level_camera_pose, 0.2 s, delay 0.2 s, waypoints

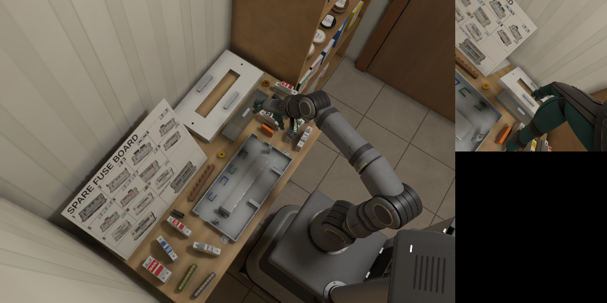R 153 1091 539, 0 100 0, -81 0 58, 81, tips 13 -10 103, 18 89 104, 3 90 105. Base. Camera 1290, 2 93 37, 100 -3 0
R538773385500600500419500558081t500500500i500500500m500500500 B500500500

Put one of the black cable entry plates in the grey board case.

R538784385
